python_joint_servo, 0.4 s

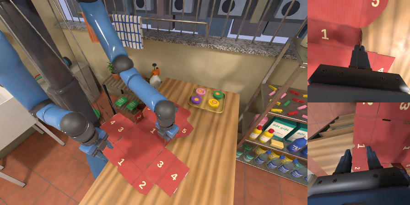R joints 8 -13 126 7 -106 -5, 368 -230 1006, 14 10 -99, 0 99 10, 40. L joints -29 38 51 -6 -90 -79, 584 -38 968, 3 10 -99, 95 -30 0, 2. Torso joints 830. Base. Camera 693 -379 1574, -32 63 -71, 91 41 -5
right.servo_j([0.142, -0.226, 2.207, 0.126, -1.857, -0.088])
right.gripper.move(0.040)
left.servo_j([-0.508, 0.662, 0.894, -0.103, -1.579, -1.370])
left.gripper.move(0.002)
torso.move(0.830)
base.move(0.000, 0.000, 0.000)

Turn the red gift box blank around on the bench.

right.servo_j([0.143, -0.224, 2.206, 0.127, -1.858, -0.089])
left.servo_j([-0.586, 0.803, 0.630, -0.099, -1.404, -1.882])
left.gripper.move(0.001)
